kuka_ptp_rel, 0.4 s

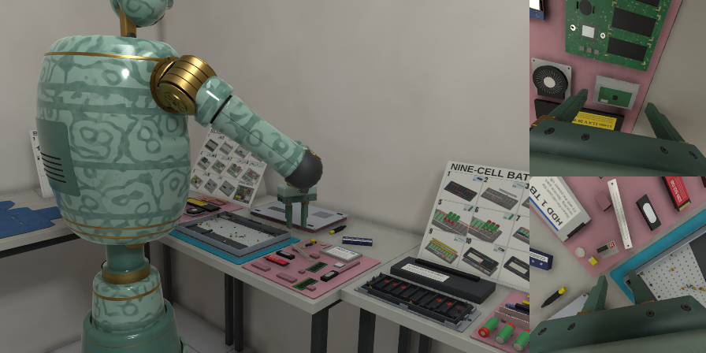R joints 47 36 -60 93 88 -109 15, 452 -212 64, 0 0 -100, -92 39 0, 38. L joints 63 64 -91 101 90 -76 64, 397 357 52, 0 0 -100, 0 100 0, 101. Torso joints 400. Base. Camera -538 -1045 506, 70 68 -22, 70 -71 1

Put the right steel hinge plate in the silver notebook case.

R: PTP_REL {A1 -3.49, A2 3.61, A3 3.44, A4 -1.50, A5 -2.58, A6 4.08, A7 -16.22}
L: PTP_REL {A1 0.15, A2 0.13, A3 0.04, A4 0.20, A5 0.13, A6 -0.17, A7 0.08}
SET_torso({t1 -1.3})
